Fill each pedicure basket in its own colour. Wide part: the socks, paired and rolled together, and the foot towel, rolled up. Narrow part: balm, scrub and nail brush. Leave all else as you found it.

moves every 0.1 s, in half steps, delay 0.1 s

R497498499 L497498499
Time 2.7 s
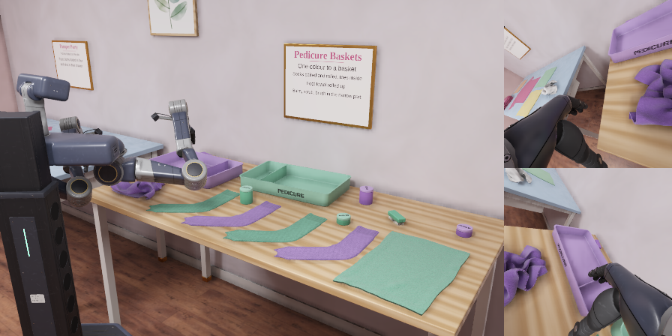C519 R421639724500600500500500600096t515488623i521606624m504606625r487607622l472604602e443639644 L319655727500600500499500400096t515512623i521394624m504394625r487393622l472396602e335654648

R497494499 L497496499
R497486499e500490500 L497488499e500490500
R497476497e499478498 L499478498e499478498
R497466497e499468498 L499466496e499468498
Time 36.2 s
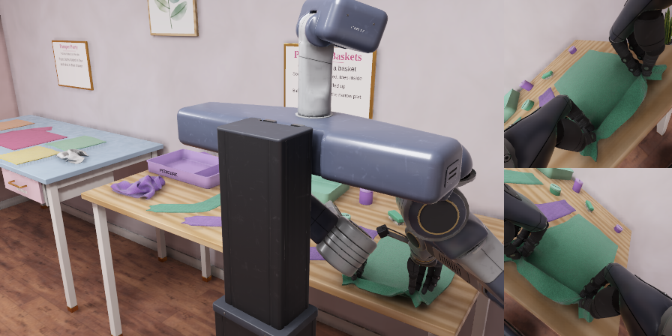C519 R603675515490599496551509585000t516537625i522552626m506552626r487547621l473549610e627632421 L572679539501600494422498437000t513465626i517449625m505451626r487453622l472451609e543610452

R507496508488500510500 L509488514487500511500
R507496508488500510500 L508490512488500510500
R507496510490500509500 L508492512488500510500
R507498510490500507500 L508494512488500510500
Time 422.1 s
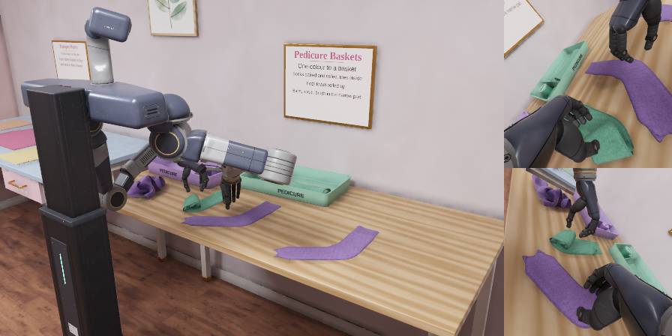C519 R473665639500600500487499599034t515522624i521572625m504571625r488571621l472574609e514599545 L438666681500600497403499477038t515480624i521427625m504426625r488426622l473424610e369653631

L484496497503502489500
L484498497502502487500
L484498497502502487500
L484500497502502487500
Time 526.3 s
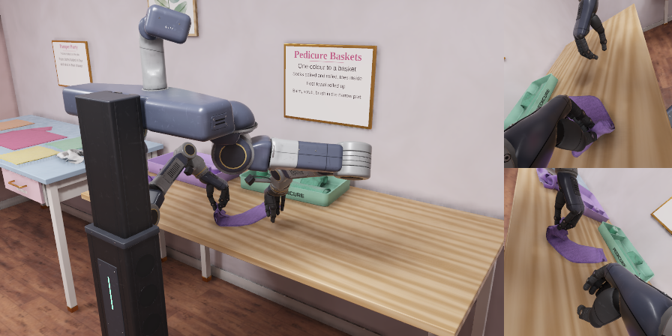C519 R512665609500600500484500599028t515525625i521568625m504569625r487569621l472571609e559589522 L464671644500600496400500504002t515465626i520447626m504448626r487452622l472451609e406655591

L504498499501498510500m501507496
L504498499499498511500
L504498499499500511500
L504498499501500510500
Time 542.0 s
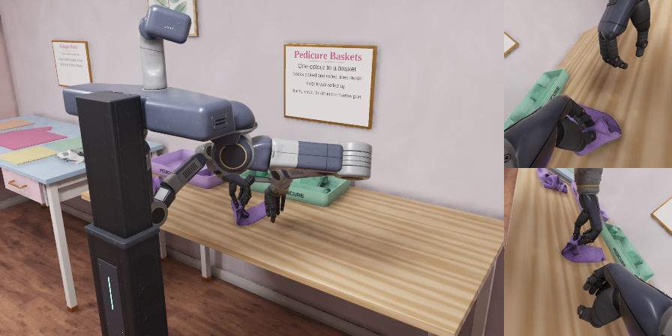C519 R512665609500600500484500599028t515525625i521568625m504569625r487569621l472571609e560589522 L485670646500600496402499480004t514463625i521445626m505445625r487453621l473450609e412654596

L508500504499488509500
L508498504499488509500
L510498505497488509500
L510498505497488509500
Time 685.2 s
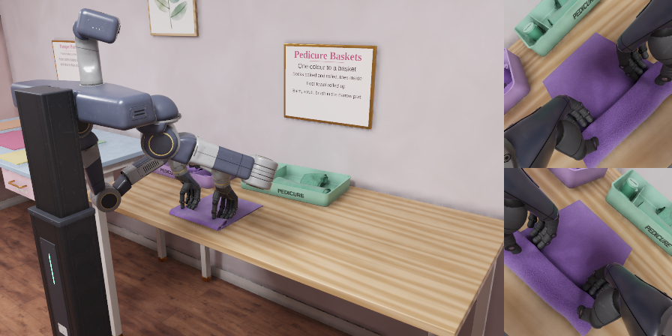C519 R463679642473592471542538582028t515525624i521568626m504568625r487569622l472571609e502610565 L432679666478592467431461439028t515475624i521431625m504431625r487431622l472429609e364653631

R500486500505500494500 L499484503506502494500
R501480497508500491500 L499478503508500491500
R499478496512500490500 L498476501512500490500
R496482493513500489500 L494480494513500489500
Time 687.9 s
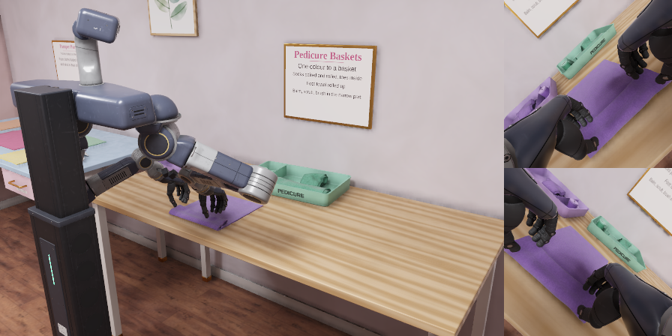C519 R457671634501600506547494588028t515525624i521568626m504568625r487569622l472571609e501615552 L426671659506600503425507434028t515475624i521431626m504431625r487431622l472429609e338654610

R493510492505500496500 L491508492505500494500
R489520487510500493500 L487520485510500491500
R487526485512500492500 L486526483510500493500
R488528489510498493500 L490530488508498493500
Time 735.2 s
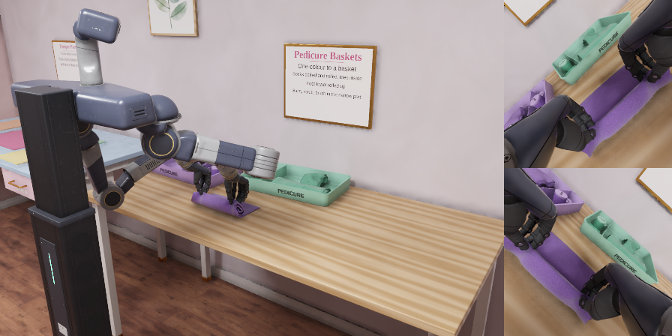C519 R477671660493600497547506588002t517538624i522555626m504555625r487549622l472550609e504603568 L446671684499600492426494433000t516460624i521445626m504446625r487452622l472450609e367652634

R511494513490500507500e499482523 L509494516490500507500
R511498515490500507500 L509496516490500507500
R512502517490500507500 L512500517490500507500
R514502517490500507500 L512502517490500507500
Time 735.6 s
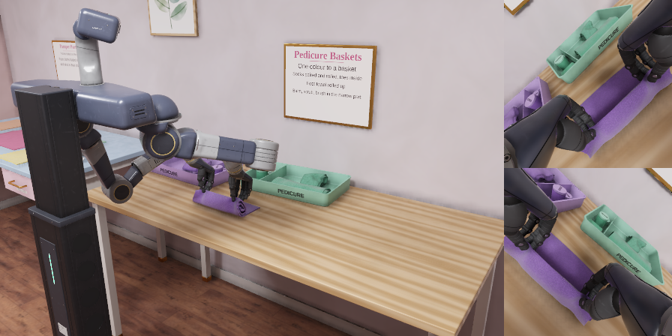C519 R480670663487599489546516587002t517538624i522555626m504555625r487549622l472550609e504599573 L448670687492598484427484434000t516460624i521445626m504446625r487452622l472450609e374648640

R516502516488500508500 L512502517490500507500
R514502517490500507500 L512502519490500509500
R514502517490500507500 L512504519490500509500
R514506517490500509500 L512504517490500507500
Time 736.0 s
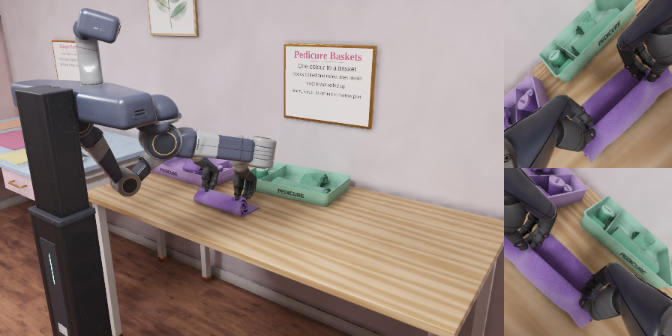C519 R483671667481596481545526586002t517538624i522555626m504555625r487549622l472550609e502599579 L451671691486596477428474436000t516460624i521445626m504446625r487452622l472450609e380644646

R514510517490500509500 L512508517490500507500
R514516517490500507500 L512514519490500507500t501479491
R511518515491500505500 L512520517492500507500
R511520513493502504500 L509522514495500504500
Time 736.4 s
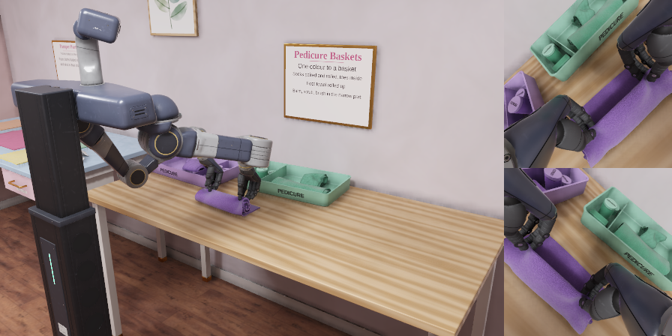C519 R486673671475593473542536583002t517538624i522554625m504554625r487549622l472550609e499600585 L454673695480593469430464439000t516460624i521445626m504446625r487452622l472450609e386638651

R507518508495502504500 L507516510497500503500
R503512503497500503500 L504510507497500503500
R503504501 L501506502
hold
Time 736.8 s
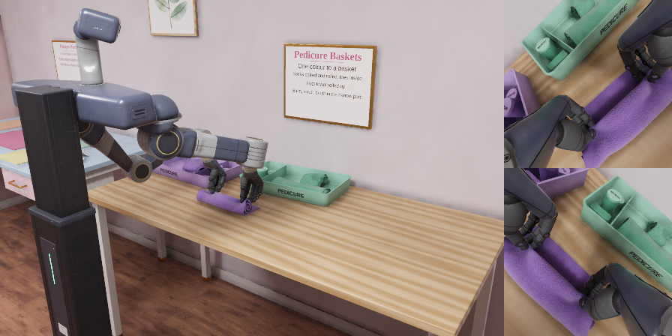C519 R488677673471591469542541581002t517538624i522554625m504554625r487549622l472550609e496602590 L456677698476591465431459440000t516460624i521445626m504446625r487452622l472450609e389634654

hold
hold
R502500499e498494507 L499498503502500499500
R503500501 L502498506
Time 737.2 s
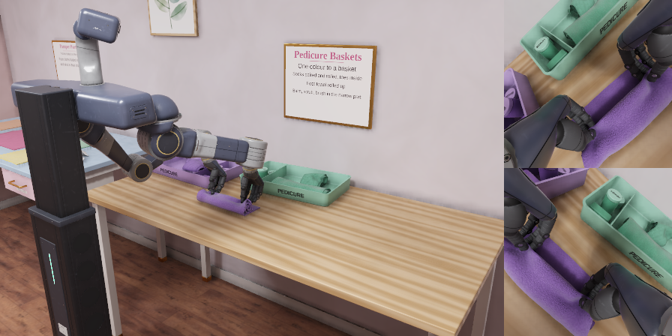C519 R488677673471591469542541581002t517538624i522554625m504554625r487549622l472550609e496602590 L456677698477591465431459440000t516460624i521445626m504446625r487452622l472450609e389634654

R503498503501500497500 L502498508501498497500
R503498503 L502498506
hold
hold
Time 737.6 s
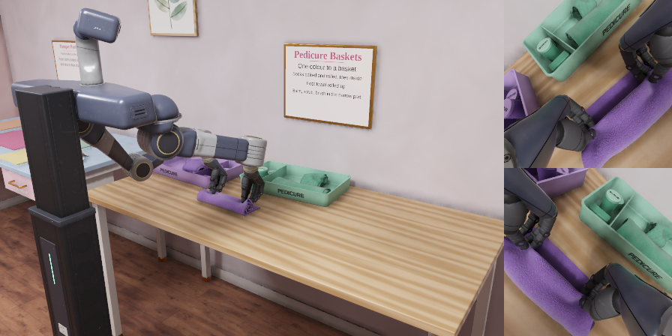C519 R489677674472591470542540582002t517538624i522554625m504554625r487549622l472550609e496601591 L457677699478591465431460439000t516460624i521445626m504446625r487452622l472450609e389633654

hold
R503498501t500520492i498489496m500496498r500502500l500502500 L501500502t501483493i499512496m501505498r500498500l500498501
R506498505t499507497i499499499m500504500r500508500l499507501 L502498506501502502500t500496497i500502498m500497499r500491501l498492501
Rt498492500i499511500m500512501r499520502l499516501 Lt499511500i500490499m500488500r500481502l499483501
Rt498487500i500514500m500514501r500516500l500516500 Lt499516501i500485500m500485500r499480501l501481500
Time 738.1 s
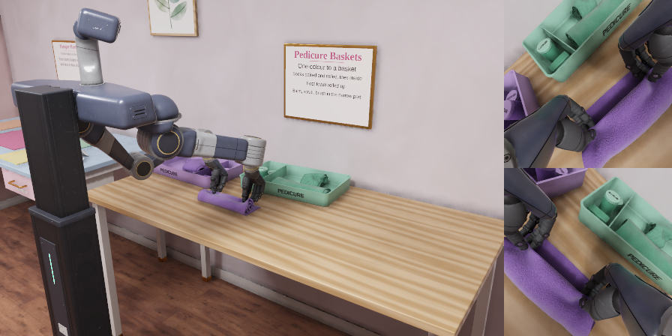C519 R489677675472591470542540582003t517538624i521556626m504557625r487553622l472555610e495601592 L458677700477591466431460440001t516460623i521444626m504445625r487447622l471446610e390633655

Rt498484500i500514499m500512500r501509499l501510499 Lt499518502i500486500m500487501r501487499
Rt499490500i500508500m500505500r501506499l501507499 Lt499510501i500492500r501494498l501493499
Rt500497500i500502500r500504500l500505500 Lt500503500i500499500m500498500r501498499l500497499
Rl500504500
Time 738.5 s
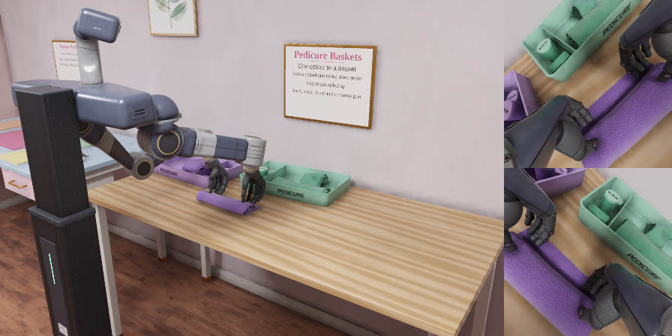C519 R490677675472591470542540582032t515523624i521570625m504570625r488568622l472569609e495601592 L457677700477591466431460440032t515477625i521430625m504430626r488431621l472429610e390632655

Lt500499500
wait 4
L499498498
hold
hold
hold
R500490500502500499500t500493500i500507500m500507500r500507500l500507500 L500492500503500497500t500507500i500493500m500493500r500493500l501493500
R501484502505500496500 L501484502506500494500
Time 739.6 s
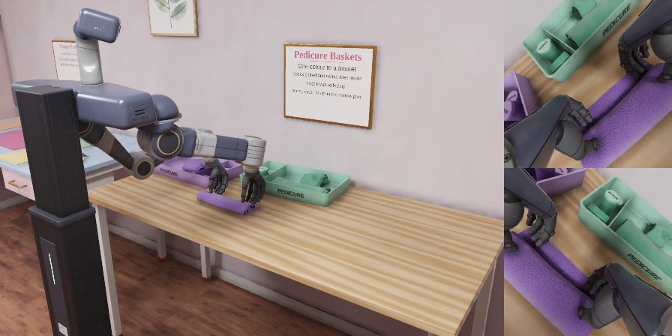C519 R490677675472591470542540582030t515524624i521569625m504569625r487570622l472572609e495601592 L458677700477591466431460440030t515476625i521431626m504431625r488430621l472428609e390632655

R504476505510500493500 L504476505508500491500
R504472505512500490500 L504474507510500491500
R501474502512500490500 L501476502512500490500
R494478495512500490500 L494480495513500489500
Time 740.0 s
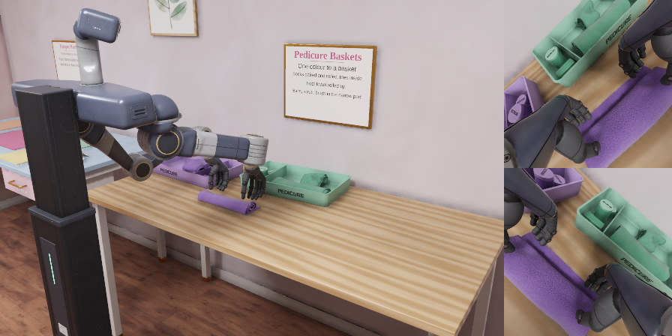C519 R491673676477594475544533584043t515518624i521576625m504576625r487577622l472579609e497599589 L459673702482594471429467438044t515482625i521424626m504424625r488423622l473421609e389634654

R491482490512500490500 L491482490513500489500
R489484487513500489500e514488479 L488484487512500490500
R489486487513500489500 L489486487512500490500
R489486487512500492500 L489488487512500490500
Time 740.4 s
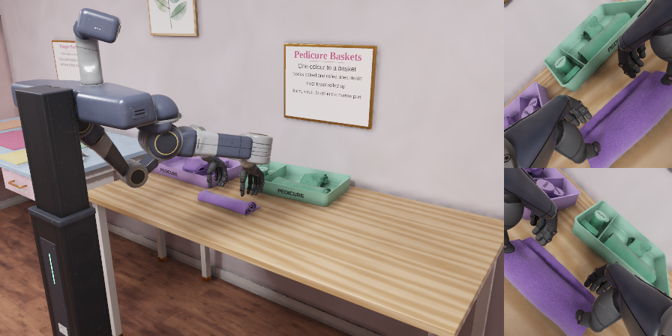C519 R490669675484597484546521586044t515517624i521576625m504576625r487577622l472579609e501597584 L458669700490598481427479435044t515483625i521424626m504424625r488423622l473421609e384639650

R489488487512500492500 L489488487512500492500
R488488487512500490500 L488488487512500492500
R487490485512500490500 L487490485512500490500
R487494485512500490500 L487494485513500489500
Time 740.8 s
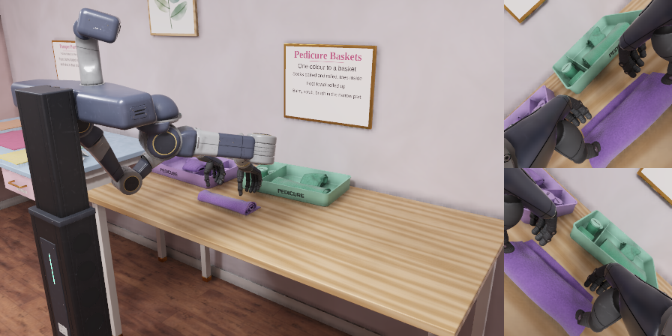C519 R488667673490599493547511588044t515517624i521576625m504576625r487577622l472579609e503596578 L456667698495599489426489434044t515483625i521424626m504424625r488423622l473421609e379644646

R487498485512500490500e505504482 L487496485513500489500
R487498485513498489500e504508480 L489498485512500490500
R489498485513498489500e503512478 L489500485512500490500
R487500485512500490500e501514483 L487500485512500490500
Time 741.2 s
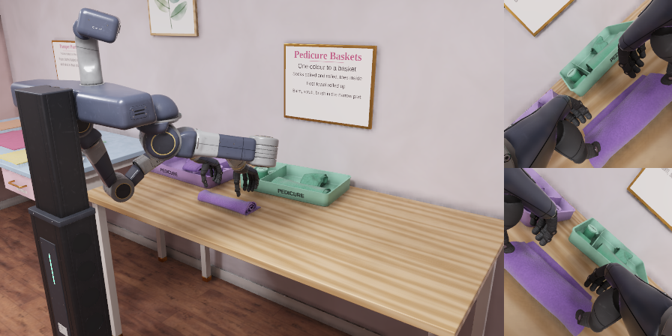C519 R486666671499600503547498588044t515517624i521576625m504576625r487577622l472579609e504597574 L454666695504600499426503433044t515483625i521424626m504424625r488423622l473421609e373648640

R487500485512500490500 L487500485512500490500
R487500485512500490500 L487500485512500490500
R487500485512500492500 L487500485514500491500
R487500485512500492500 L487500485512500492500
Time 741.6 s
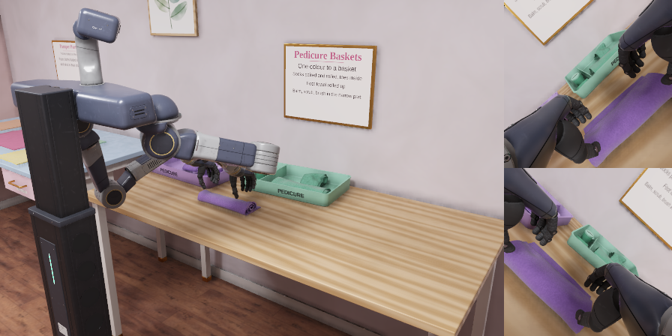C519 R484666668506599513546486588044t515517624i521576625m504576625r487577622l472579609e504601569 L452666693512599509426515434044t515483625i521424626m504424625r488423622l473421609e367652634

R489500487512500490500 L489500487510500491500
R490498488510500493500 L490500488510500491500
R491498492507500496500e498510492 L491500492507500496500
R492500494505500496500e499504498 L494498494505500496500
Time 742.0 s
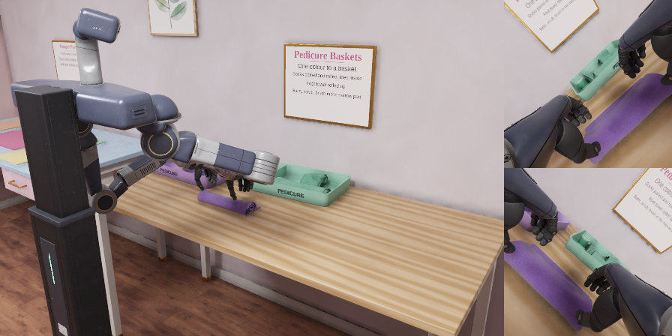C519 R482666665512597521545476586044t515517624i521576625m504576625r487577622l472579609e503607564 L450666690518597517428525436044t515483625i521424626m504424625r488423622l473421609e360654628

Re498502501
L497500499
hold
hold
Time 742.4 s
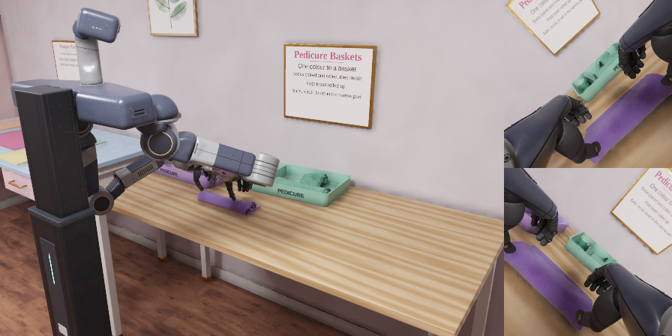C519 R481666665513596523544473585044t515517624i521576625m504576625r487577622l472579609e503607564 L450666690520596519428528436044t515483625i521424626m504424625r488423622l473421609e359654626

hold
R497504497501500497500 L495504497502500499500
R494512494505500494500 L494512494505500496500
R491520490508500493500 L490520488508498493500
R490528488510502493500 L489526487510498493500
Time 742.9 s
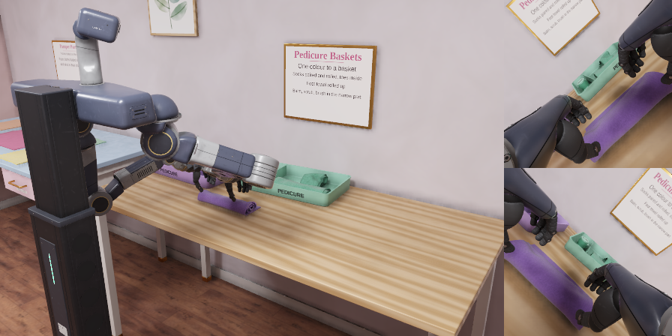C519 R481667665515596525544471585044t515517624i521576625m504576625r487577622l472579609e502609563 L449667689521596521428529437044t515483625i521424626m504424625r488423622l473421609e357655625

R491532490510502491500 L493534490510500493500
R494536494510500491500 L494538494510500493500
R497536497508500493500e485528492 L497534499506500494500
R497530499505500496500e489520497 L500530500505500496500
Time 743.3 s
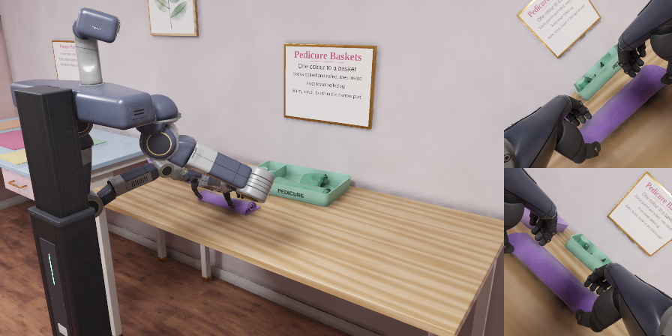C519 R480674663521592532542462582044t515517624i521576625m504576625r487577622l472579609e498618559 L448674688526592528431538439044t515483625i521424626m504424625r488423622l473421609e351655619

R500522500503500497500 L499522503503500497500
R500516500 L498514501503500497500
R497508499502500499500 L497508499
R497502499
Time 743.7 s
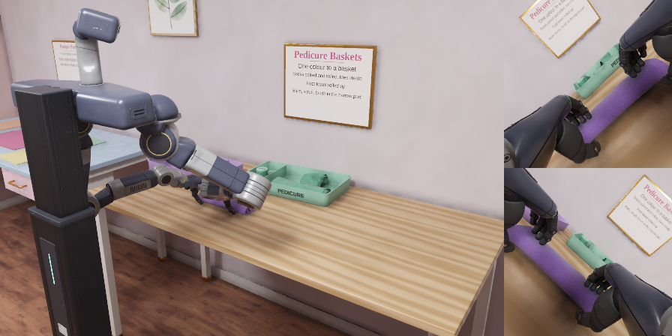C519 R480679663523591534541459581044t515517624i521577625m504576625r487577622l472579609e496622558 L448679688528591531432541440044t515483625i521424626m504424625r488423622l473421609e349655617

hold
Ri500499500
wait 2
Ri500498500
L500500500
R500502500
Ri499498500 L500502500
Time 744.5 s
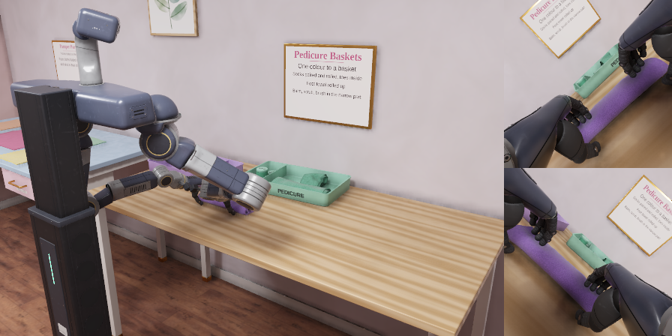C519 R480679663523591535541458581044t515517624i521577626m504576625r487577622l472579609e496622558 L448680688528591531432542440044t515483625i521424626m504423625r488423622l473421609e349655617

hold
hold
Rm501500500 Lm501500500
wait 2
Ri501499499
L498500501
R498502501m499499500 L498502501m499500500
Ri500499500
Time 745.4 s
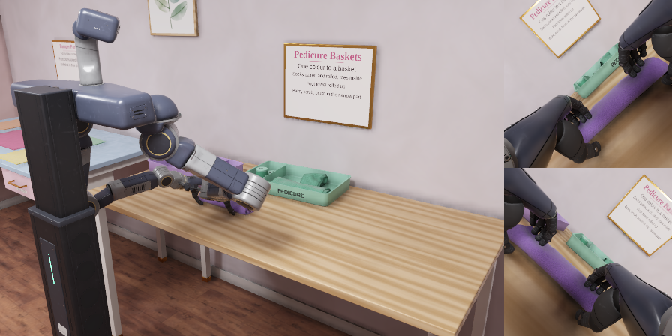C519 R480680663523591535541458581044t515517624i521576625m505576625r487577622l472579609e496622558 L448680688528591531432542440044t515483625i521424626m505424625r488423622l473421609e349655617

hold
hold
L500502500i501500499
Rr500501499
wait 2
Rt500505500i500496500m500495500r500496500l500496500 Lt500495500i499503501m500505500r500505500l500505500
R500500500r500496501 L500502500
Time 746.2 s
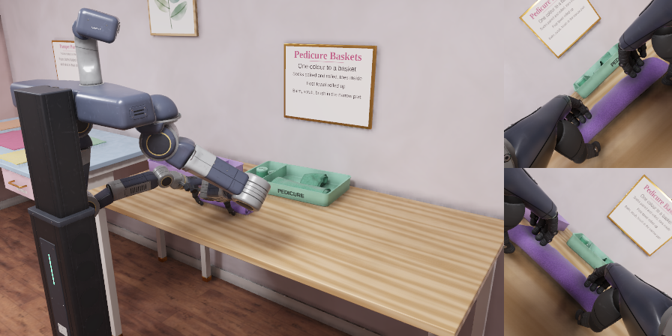C519 R480680663523591535541458581044t515517624i521576625m504576625r487577621l472579609e496623558 L449680688528591531432542440044t515483624i522424625m504424625r488423622l473421609e349655618

R501500502i500496500m500495500r500496501l500495500 L501502502t500495500i499504501m500505500r500505500l500505500
Rt500504500i500496500m500495500r500496500l500495500 Lt500495500i500505500m500505500r500505500l500505500
R501500502t500503500i500496500m500495500r500495500l500495500 L499500503t500496500i500506500m500505500r500505500l500505500
R503500501t500503500i500496500m500495500r500495500l500495500 Lt500496500i500506500m500505500r500505500l500505500
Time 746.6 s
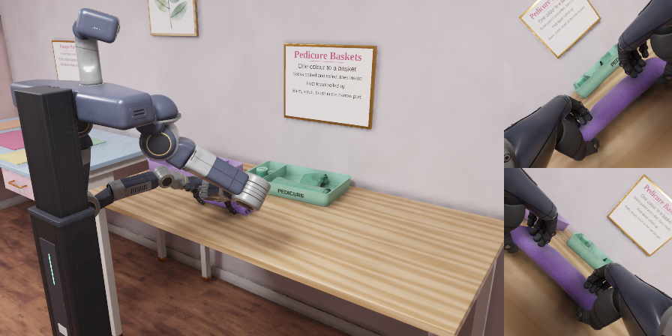C519 R481680664523591535541458581034t515523624i521572625m504571625r487572621l472572609e496623558 L449680689528591531432542440033t515476625i521428626m504429625r488429622l473428609e349655618

R503502501t500504500i500496500m500495500r500495500l500495500 L501502502t500495500i500506500m500506500r500505500l500505500
Ri500496500m500495500r500495500l500495500 L501502502t500495500i500507500m500506500r500505500l500505500
R501502502t500504500i500495500m500495500r500495500l500494500 Lt500495500i500507500m500506500r500505500l500505500
Rt500504500i500495500m500495500r500495500l500494500 L499504503t500495499i500508499m500506499r500506500l500505500
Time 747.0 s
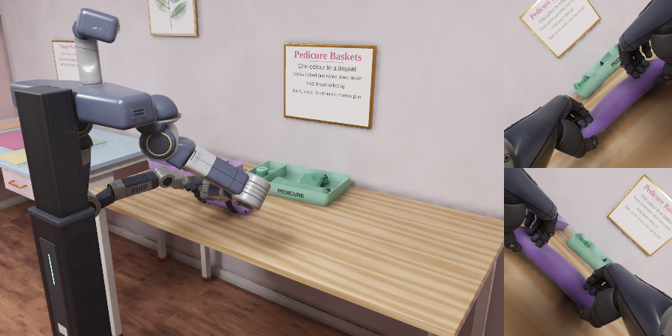C519 R481680664523591535541458581026t515527624i521569625m504566625r487565621l472566609e496622559 L450680689529591531432542440023t515471625i521434626m504434626r488435622l473434609e350655618

R501502502t500504500i500495500m500495500r500495500l501494500 Lt500495500i500509499m500507499r500506500l500505500
R503502501498500501500t500504500i500494500m500494500r500495500l501494500 L498504501t500495500i500509499m500507499r500506500l500505500
Rt500504500i500494500m500494500r500495500l500494500 L498506501i500508499r500506499l500505500
R502504499t500505500i500493499m500494499r500495500l500495500 L499506503499502503500t499494499i500505499m500506499r500506499l500505500
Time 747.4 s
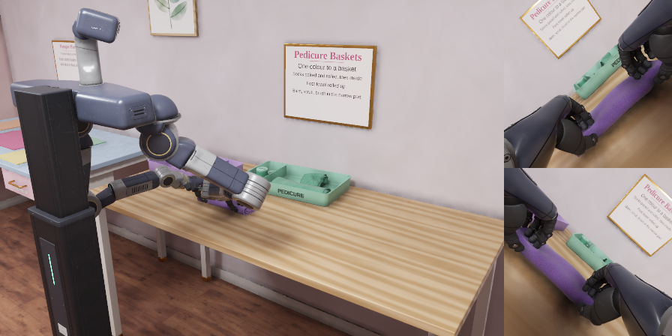C519 R481680665523591535541458581018t515530625i521565626m504562626r487560622l473559609e496622559 L450680690529590531432542440014t516468625i521440626m504440626r487441622l472440609e350655619

R500504500t500506500i500492499m500493499r500495500l500494500 Lt499492499i499502499m500506500r500506499l500505500
Rt500507499i500497499m500493499r500494500l500494500 Lm500506500r500505500l500505500
Rt500508499m500493499r500494500l500494500 Lt500496499i499504499m500502499r500504500l500503500
Rt500509498i500495499m500497499r500497499l500502500 L496508501t500487496i500511498m501505498r500504500l500503500
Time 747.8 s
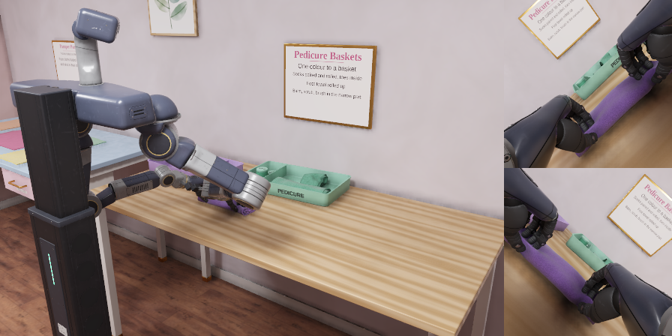C519 R481679665523591535541458581014t516531625i521562626m504558627r487555622l472551610e496622559 L450680690529591531431542441010t515466626i521440626m503442627r487446622l472446609e351655619

R502506499t501517495i499490498m500495497 Lt501478492i500515495m501507496
Rt502525491i499486496m500492496r500499499l500503500 Lt502473489i499517494m501509496
Rt502527490i499485495r500498500
hold
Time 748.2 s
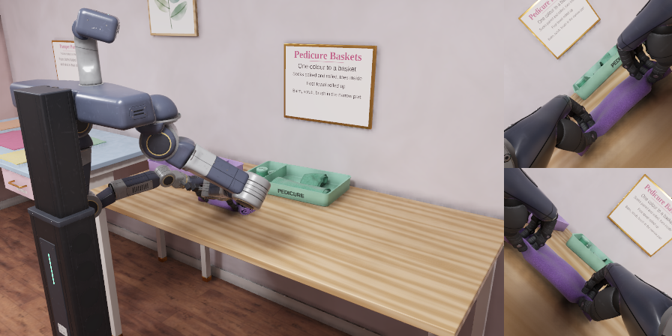C519 R481680665523591535541458581004t518538624i521558625m504556625r487553622l472554610e496622559 L450680690529591531431542441006t516463625i522442626m504443626r487449622l472448609e351655619

Rm501492497
hold
Li499516494
Ri499487495l501499500
Rr501498500
Lr500502500
hold
Rt500521491
R502502499r500499499
R502500499498500501500 L498504501497498503500
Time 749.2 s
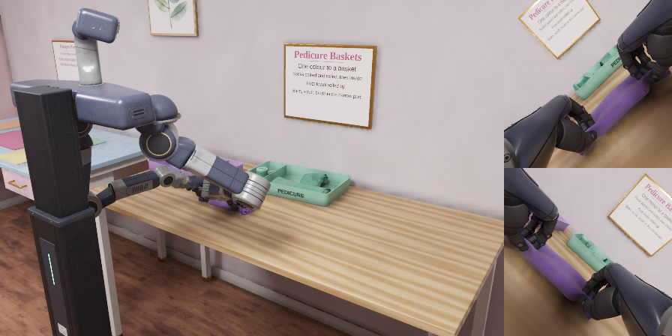C519 R481680665523591535541458581003t518539624i520558625m504556626r488551623l473552610e496622560 L450680690529591531431542441005t516463624i522442626m504443626r487449623l472449609e351655619

R504496501495500504500 L499500503495498504500
R507490502494500506500 L499494504494500506500
R508486504492502507500 L500490506492500507500
R508484506491502505500 L502486506490498507500
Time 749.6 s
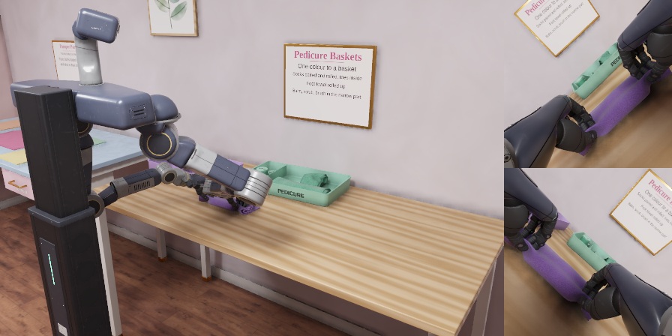C519 R482678666520593532542463583003t518539624i520558625m504556626r488551622l473552610e497620560 L451679690526593528430538439005t516463624i522443626m504443626r487450622l472449609e352655620

R506482505491500505500 L502484506490498507500
R506482505492500507500 L502482506492500507500
R504482505492500507500 L502480506492500507500
R506482506492500507500 L502480508492500507500
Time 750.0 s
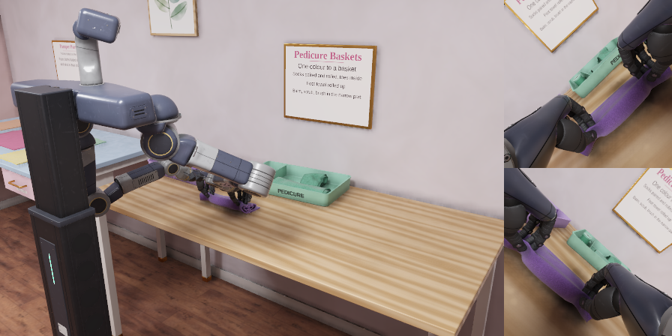C519 R483675667515595526544470585003t518539624i520558625m504555626r488551622l473552610e500615563 L451676691521595521429530437004t516462624i522443626m504444625r487450622l472449609e356655624

R507480508492500507500 L503480510492500507500
R507478508492502507500 L505480509492500507500
R507478508491502505500 L506480511492500507500
R507480510491500505500e509464522 L506480511492500507500
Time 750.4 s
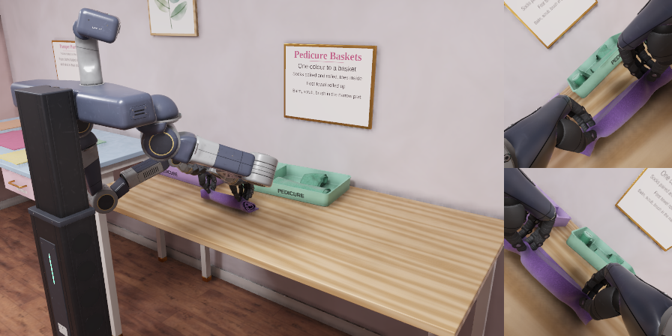C519 R484671669510598519546478586003t518539624i520558625m504555626r488551622l473552610e502609567 L453672693516598515427522435003t516462624i522443626m504445625r487450622l472449609e362654629

R509480510492500507500e509460522 L506478511492500507500
R507476510492500507500 L507476510492500507500
R507472508492500507500 L507472510492500507500
R506470506494500506500 L504470507494500506500
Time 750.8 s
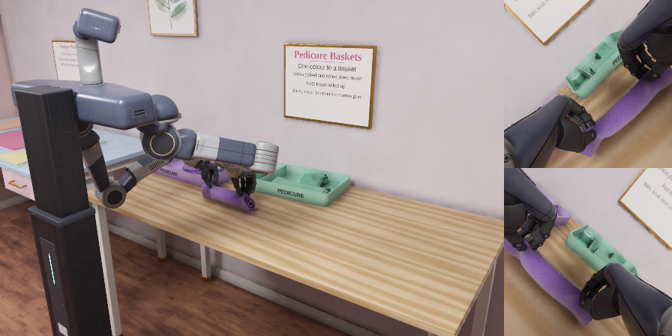C519 R486667671506599513546486587002t518539624i520558625m504555625r488551622l473552610e504601571 L454667695511599509427514434003t516462624i522443626m504445625r487450622l472449609e368652635

R504470505493500504500 L502470506493500504500
R504472505495500504500 L502472506495500504500
R503476503497500503500 L502476506497500503500
R501482502496500501500 L501482502497500503500
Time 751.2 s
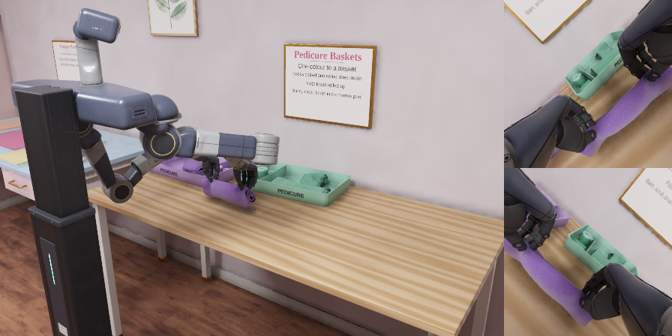C519 R487661672502600509547491588002t518539624i520558625m504555625r488551622l473552610e505595573 L455662697507600504426508433003t516462624i522443626m504445625r487450622l472449609e373649640

R501486502496500501500 L501488502
L500492500498500501500
hold
hold
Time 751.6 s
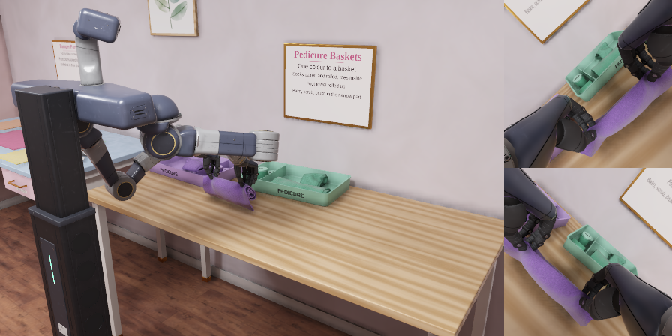C519 R487659673501600507547494588002t518539624i520558625m504555625r488551622l473552610e505593574 L456659697506600502426506433003t516462624i522443626m504445625r487450622l472449609e375647642

hold
R497498499
R497492497e502490499 L496492499
R497482497502500499500e502488499 L496484499
R497472497e503486497 L497472499502500499500
R497468497e503484497 L497466497
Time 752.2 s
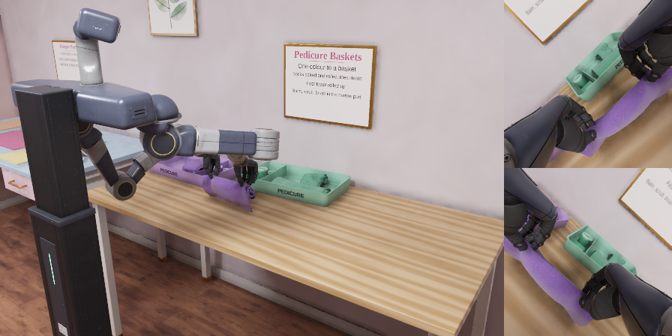C519 R487657672501600507547493588002t518539624i520558625m504555625r488551622l473552610e505591574 L455658697506600502426506433003t516462624i522443626m504445625r487450622l472449609e376647642

R496464495e503482497 L496462495501500497500
R497462497501500497500e503480497 L494464495
R497464497e502482499 L495464497502500499500
R494464495502500499500e502478499 L495462497
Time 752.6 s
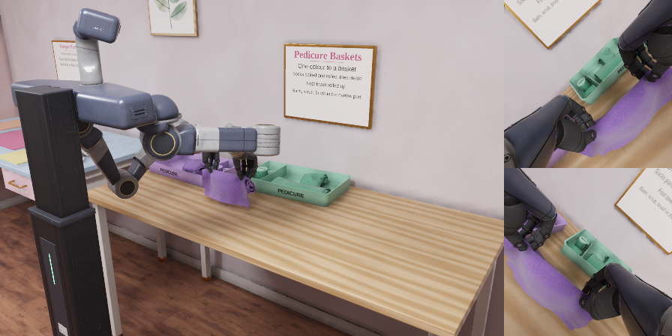C519 R487650672502600508547492588002t518539624i520558625m504555625r488551622l473552610e506587573 L455651696507600503426508433003t516462624i522443626m504445625r487450622l472449609e377646644

R496464495 L496462495502500499500
R497464497 L497462497
R495464497501500497500 L497462497
R494464495 L495464497501502497500
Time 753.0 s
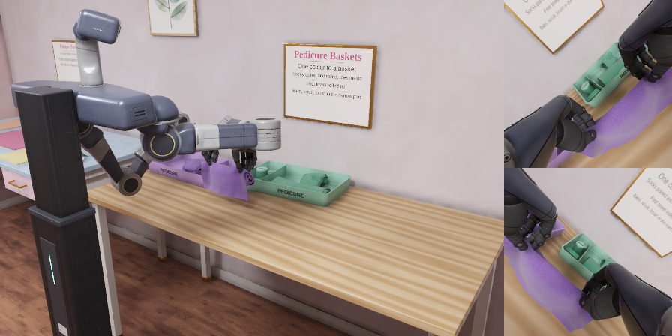C519 R486642671502600509547491588002t518539624i520558625m504555625r488551622l473552610e507583572 L455643696508600505426509433003t516462624i522443626m504445625r487450622l472449609e380644646

R494468495 L495468497
R497472497502500499500 L495474497
R497480497 L497480497
R497486499 L499484498
